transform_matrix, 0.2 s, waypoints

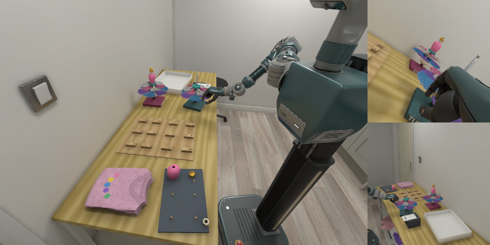R 268 -505 96, 48 -22 -85, 76 -37 53, 9, tips 15 30 125, 15 63 125, 6 43 74, -10 40 66, -21 39 60. Base. Camera 526 435 634, -10 -79 -60, -99 11 2
matrix: 0.426 0.764 0.484 0.268 0.905 -0.366 -0.218 -0.505 0.010 0.531 -0.847 0.096; gripper: 0.009; thumb: 0.015 0.030 0.125; index: 0.015 0.063 0.125; middle: 0.006 0.043 0.074; ring: -0.010 0.040 0.066; little: -0.021 0.039 0.060
base: 0.000 0.000 0.000

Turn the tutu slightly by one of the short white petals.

matrix: 0.431 0.761 0.486 0.270 0.902 -0.368 -0.223 -0.511 0.009 0.535 -0.845 0.097; thumb: 0.014 0.030 0.125; index: 0.015 0.063 0.126; middle: 0.006 0.044 0.074; little: -0.021 0.039 0.059
